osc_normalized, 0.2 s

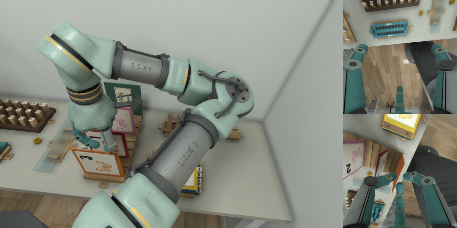R 326 -269 203, 0 0 -100, -82 57 0, 18, tips 0 -17 147, 14 9 146, -15 9 147. L 484 166 328, 0 0 -100, 0 -100 0, 142, tips 0 82 147, 71 -41 147, -71 -41 147. Base. Camera 13 -316 595, 65 -26 -71, -32 -94 5

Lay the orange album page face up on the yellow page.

[0.021, 0.096, -0.018, -0.002, 0.002, 0.140, 0.75, 0.000, 0.000, 0.000, 0.000, 0.000, 0.000, 0.000, 0.000, 0.000, 0.000, 0.003, 0.000, 0.000, 0.000, 0.000, -1.00, 0.000, 0.000, 0.000, 0.000, 0.000, 0.000, 0.000, 0.000, 0.000, 0.000, 0.000, 0.000]
